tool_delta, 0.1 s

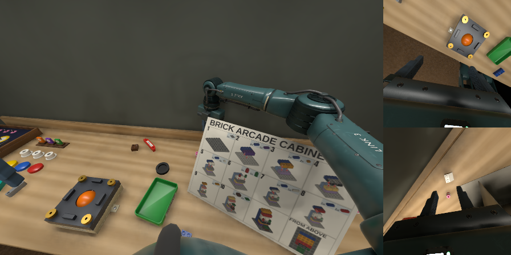R 83 377 487, 1 100 0, 75 -1 -67, 45. L -435 254 147, 1 100 1, 99 -1 14, 110. Base. Camera 1356, 0 59 80, 100 0 0

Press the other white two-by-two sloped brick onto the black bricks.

R499498512500500499500 L500501500 B500500500
